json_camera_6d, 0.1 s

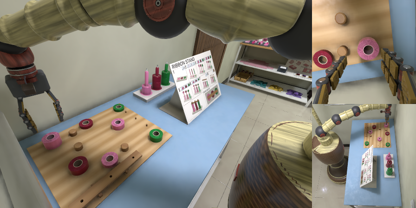R -392 61 533, -4 83 56, -76 34 -56, 70. Base. Camera 1262, 5 -83 -55
{"arm": {"position": [-0.392, 0.061, 0.533], "rotation": [0.653, 0.445, -0.612, -0.756, 0.336, -0.562], "gripper": 0.070}, "base": [0.000, 0.000, 0.000]}

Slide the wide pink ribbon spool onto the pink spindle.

{"arm": {"position": [-0.403, 0.081, 0.534], "rotation": [0.654, 0.447, -0.611, -0.755, 0.330, -0.567], "gripper": 0.070}, "base": [0.000, 0.000, 0.000]}
